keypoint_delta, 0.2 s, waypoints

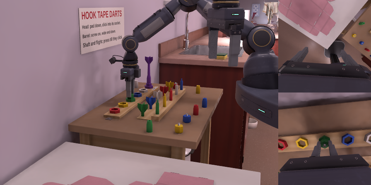R -41 380 1409, 0 100 0, 35 0 94, 25. L 207 127 814, 0 100 0, -18 0 98, 110. Camera 1266, 0 26 97, 100 0 0

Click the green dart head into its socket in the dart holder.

R501522500508501523491501477 L500500500
